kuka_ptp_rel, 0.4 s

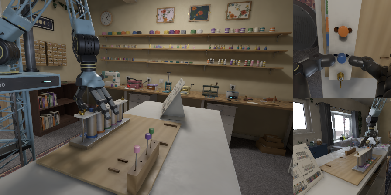R joints -45 30 -40 130 43 32 -33, 541 105 155, 2 4 -100, 100 9 2, 26, tips 0 -26 157, 30 110 169, 0 23 159, -30 107 170. Torso joints 591. Base. Camera 1042 -391 369, -42 88 -21, 90 44 5

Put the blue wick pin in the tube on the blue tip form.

PTP_REL {A1 -1.35, A2 -1.52, A3 -2.37, A4 -1.06, A5 -3.12, A6 2.40, A7 2.36}
GRIP(32.6)
SET_thumb({thumb_x 0.0, thumb_y 0.3, thumb_z -0.2})
SET_index({index_x 0.0, index_y 5.3, index_z -4.2})
SET_ring({ring_x 0.0, ring_y 10.6, ring_z -8.1})
